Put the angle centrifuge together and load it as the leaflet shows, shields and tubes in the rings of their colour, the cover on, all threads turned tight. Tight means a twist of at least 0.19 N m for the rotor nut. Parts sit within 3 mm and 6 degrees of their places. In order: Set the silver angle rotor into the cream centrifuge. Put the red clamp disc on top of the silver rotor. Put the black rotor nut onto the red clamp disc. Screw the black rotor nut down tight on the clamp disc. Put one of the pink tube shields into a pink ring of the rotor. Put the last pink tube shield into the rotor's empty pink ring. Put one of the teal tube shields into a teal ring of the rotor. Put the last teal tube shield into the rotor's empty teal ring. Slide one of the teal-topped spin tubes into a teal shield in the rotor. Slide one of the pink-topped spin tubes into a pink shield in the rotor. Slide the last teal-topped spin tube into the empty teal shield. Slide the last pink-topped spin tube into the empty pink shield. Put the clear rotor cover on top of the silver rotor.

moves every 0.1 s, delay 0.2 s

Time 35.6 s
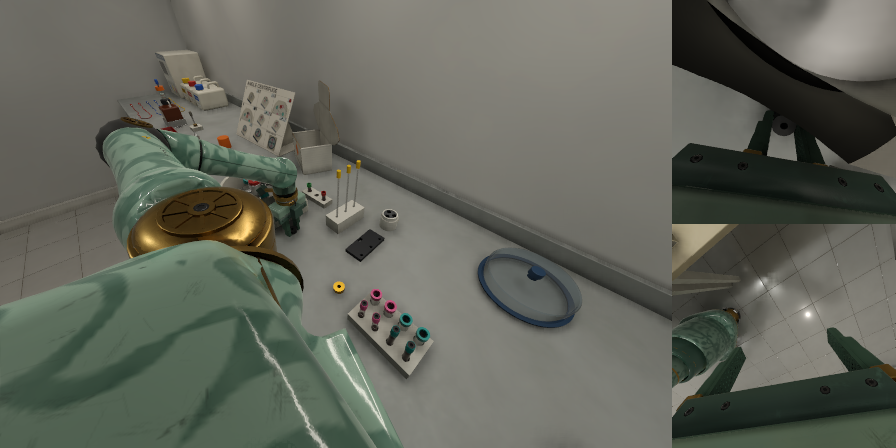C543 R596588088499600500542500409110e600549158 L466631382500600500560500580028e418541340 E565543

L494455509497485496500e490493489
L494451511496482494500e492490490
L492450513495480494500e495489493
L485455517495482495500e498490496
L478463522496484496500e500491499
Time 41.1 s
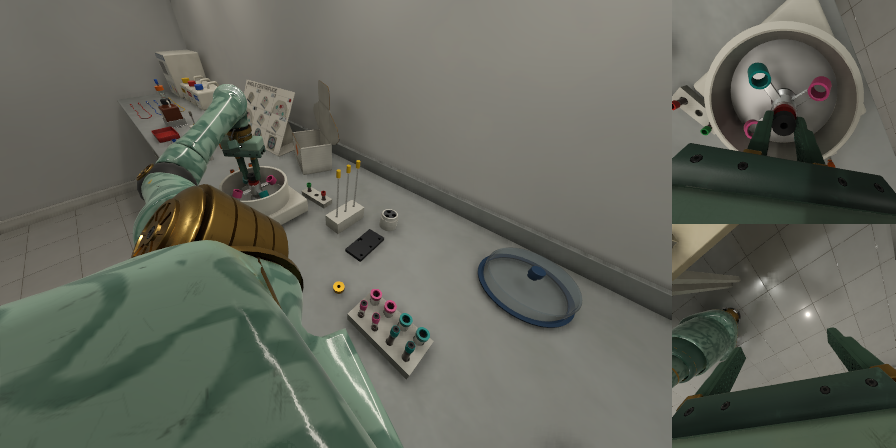C543 R596588088499600500542500409110e600549158 L435599410501600499404501528028e423562341 E565543

L499499500501502499500
hold
hold
L499499500500499500514
hold
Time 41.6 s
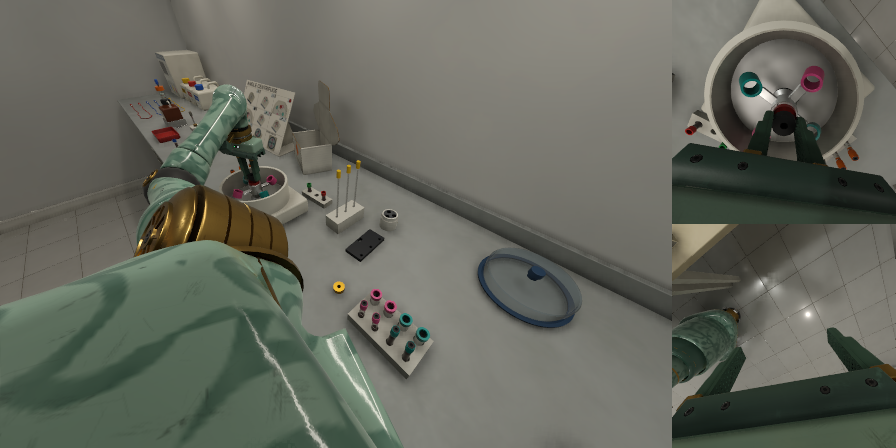C543 R596588088499600500542500409110e600549158 L435599410501600500408501538029e424563341 E565543

hold
hold
L500500500500496500500
L500500500500478500500
L500499500500458500500
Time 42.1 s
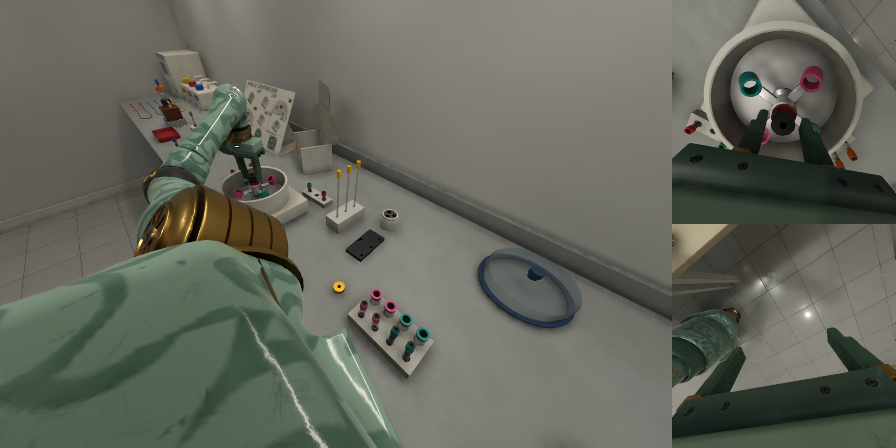C543 R596588088499600500542500409110e600549158 L435599410501600500405501532042e424563341 E565543

L500499500500448500500e495491498
L500500500500446499500
L500500500500447499500e495491498
L500499500500447500500
L500499500500447500500e497490501
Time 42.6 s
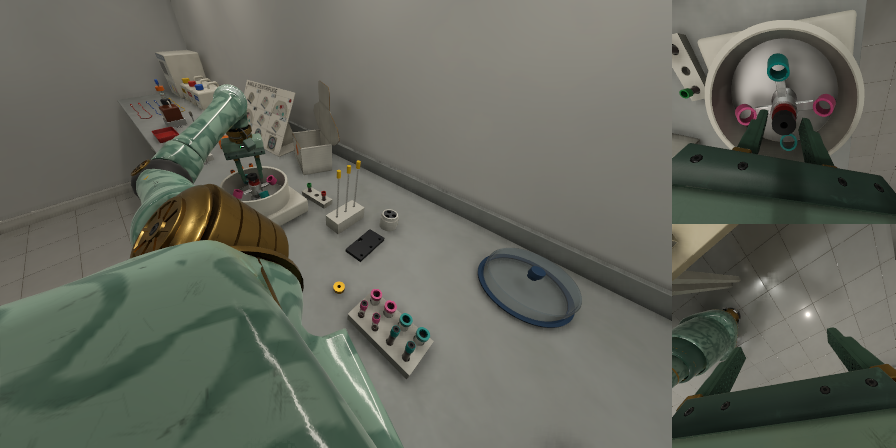C543 R596588088499600500542500409110e600549158 L435599410501600500420501440042e421558340 E565543

L500500500499447500500
L500500499499447499500e498491501
L500500499500446499500
L500500500500447500500e497491499
L499499500500447500500
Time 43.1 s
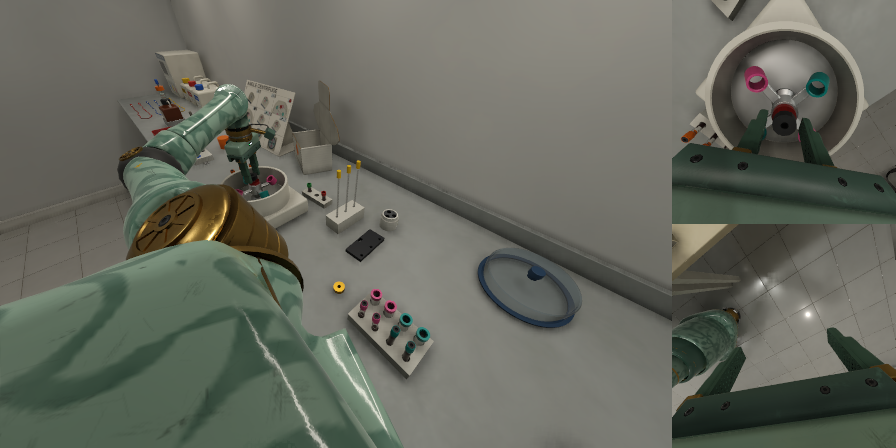C543 R596588088499600500542500409110e600549158 L435599410501600500498500400042e419552340 E565543

L500499500500447500500e498491499
L500500499499446500500
L500500500499446499500e500491501
L499500500500447499500
L500500500500447500500
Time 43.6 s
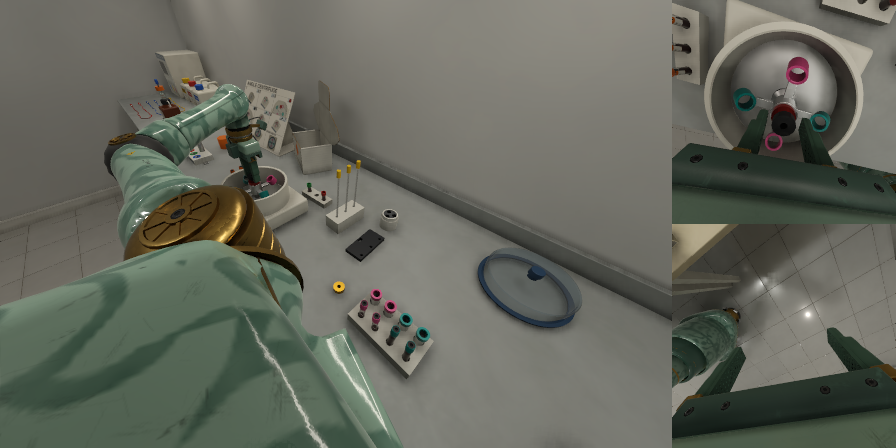C543 R596588088499600500542500409110e600549158 L435599410501600499584499445042e418547340 E565543

L500499499500447500500e499491500
L500499500500447500500
L500500500500446499500
L500500500500446499500e500491500
L499499500500447500500
